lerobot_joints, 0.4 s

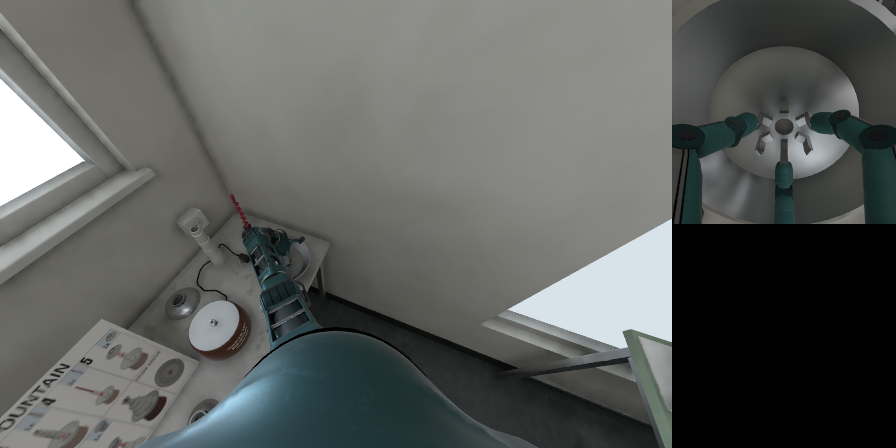R joints -30 37 46 -36 -61 -116, 570 217 35, 0 0 -100, -92 39 0, 56, tips 0 -36 152, 32 18 152, -31 18 152. Torso joints 689. Base. Head 0 51. Camera 107 0 838, 63 0 -78, 0 -100 0
{"j1.pos": -30.0, "j2.pos": 37.3, "j3.pos": 45.7, "j4.pos": -35.7, "j5.pos": -61.4, "j6.pos": -115.6, "grip.pos": 38, "thumb_x.pos": 0.0, "thumb_y.pos": -36.4, "thumb_z.pos": 152.0, "index_x.pos": 31.7, "index_y.pos": 18.3, "index_z.pos": 152.0, "middle_x.pos": -30.8, "middle_y.pos": 17.8, "middle_z.pos": 151.9, "t1.pos": 688.7, "forward.pos": 0.0, "left.pos": 0.0, "turn_left.pos": 0.0, "pan.pos": -0.1, "tilt.pos": 51.1}

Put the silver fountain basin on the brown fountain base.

{"j1.pos": -31.5, "j2.pos": 34.2, "j3.pos": 61.8, "j4.pos": -33.0, "j5.pos": -72.5, "j6.pos": -123.0, "grip.pos": 28, "thumb_x.pos": 0.0, "thumb_y.pos": -13.9, "thumb_z.pos": 144.2, "index_x.pos": 4.7, "index_y.pos": 2.3, "index_z.pos": 140.0, "middle_x.pos": -4.4, "middle_y.pos": 2.2, "middle_z.pos": 139.5, "t1.pos": 688.9, "forward.pos": 0.0, "left.pos": 0.0, "turn_left.pos": 0.0, "pan.pos": -0.1, "tilt.pos": 51.1}
